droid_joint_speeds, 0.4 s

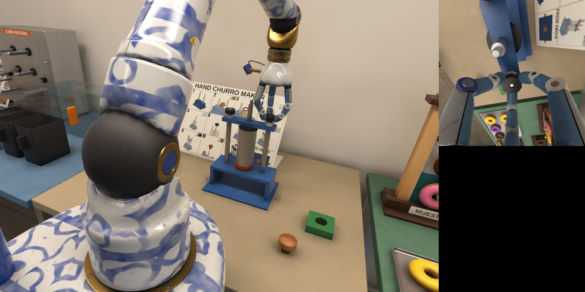R joints 0 29 -10 88 6 64 32, 555 -62 271, -1 1 -100, 72 -69 -1, 25, tips 0 -19 146, 18 10 146, -19 11 147. Torso joints 579. Base. Camera -162 -204 511, 83 34 -44, 40 -91 5

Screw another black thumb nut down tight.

[-0.31, 0.04, -0.46, 0.02, 0.27, -0.01, 2.03, 0.93, 0.000, 0.000, 0.000, 0.000, 0.000, 0.000, 0.000, 0.000, 0.000, 0.000, 0.000, 0.000, 0.000]
